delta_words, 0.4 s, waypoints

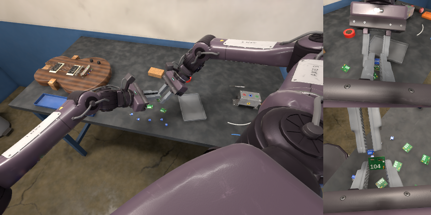R -4 517 451, -63 73 -26, -45 -7 89, 29. L -23 474 431, 78 41 48, 48 10 -87, 9. Camera 1492, 0 79 61, 100 0 0

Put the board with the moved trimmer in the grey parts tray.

R right 1 up 5 near 11 ccw 3 tipleft 3 close 28 L right 6 down 4 away 3 close 9
